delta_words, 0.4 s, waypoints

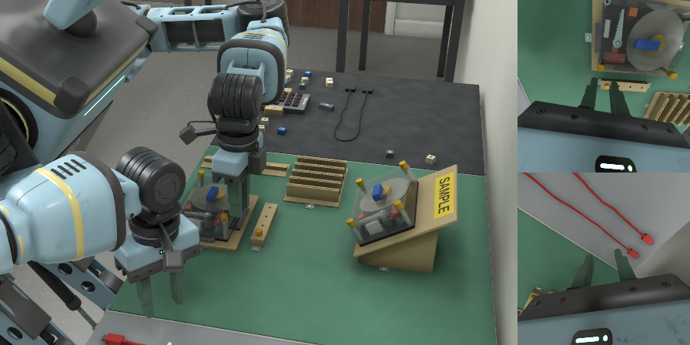R -142 693 798, 0 100 0, -81 0 -59, 39. L -36 683 1037, 0 100 0, 37 0 93, 22. Base. Camera 765, 0 51 86, 100 0 0

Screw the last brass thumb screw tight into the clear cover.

L right 16 down 5 away 1 ccw 45
